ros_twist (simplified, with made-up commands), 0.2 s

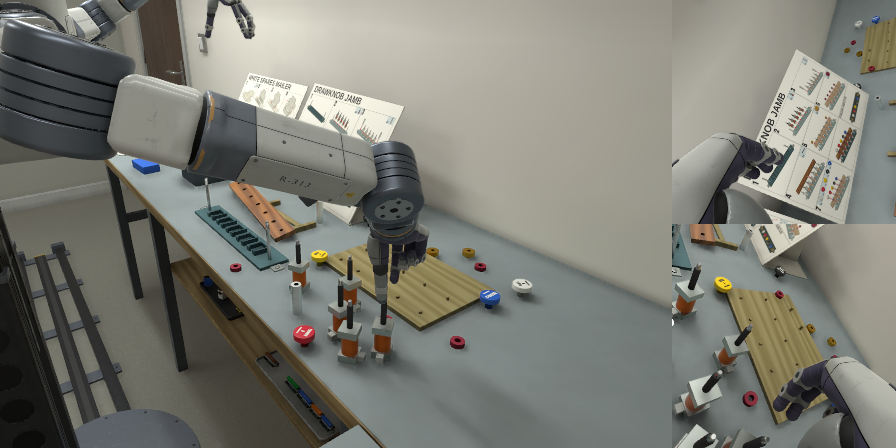R 481 -515 130, 0 -1 -100, 66 75 -1, 41, tips 15 19 124, 24 75 125, 6 75 125, -10 40 66, -21 39 60. L 511 377 432, 0 0 -100, -77 64 0, 96, tips 15 12 123, 21 -106 124, 4 -106 125, -13 -107 122, -28 -104 102. Base. Camera 148 -1027 509, 40 81 -42, 90 -44 -1

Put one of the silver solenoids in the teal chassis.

right_twist: {linear: {x: -0.003, y: 0.000, z: -0.017}, angular: {x: 0.00, y: 0.00, z: 0.00}}
right_gripper: {position: 0.041}
right_thumb: {thumb_x: 0.000, thumb_y: 0.000, thumb_z: 0.000}
right_index: {index_x: 0.000, index_y: 0.000, index_z: 0.000}
right_middle: {middle_x: 0.000, middle_y: 0.000, middle_z: 0.000}
right_ring: {ring_x: 0.000, ring_y: 0.000, ring_z: 0.000}
right_little: {little_x: 0.000, little_y: 0.000, little_z: 0.000}
left_twist: {linear: {x: 0.000, y: 0.000, z: 0.000}, angular: {x: 0.00, y: 0.00, z: 0.00}}
left_gripper: {position: 0.096}
left_thumb: {thumb_x: 0.000, thumb_y: 0.000, thumb_z: 0.000}
left_index: {index_x: 0.000, index_y: 0.000, index_z: 0.000}
left_middle: {middle_x: 0.000, middle_y: 0.000, middle_z: 0.000}
left_ring: {ring_x: 0.000, ring_y: 0.000, ring_z: 0.000}
left_little: {little_x: 0.000, little_y: 0.000, little_z: 0.000}
cmd_vel: {linear: {x: 0.000, y: 0.000}, angular: {z: 0.00}}
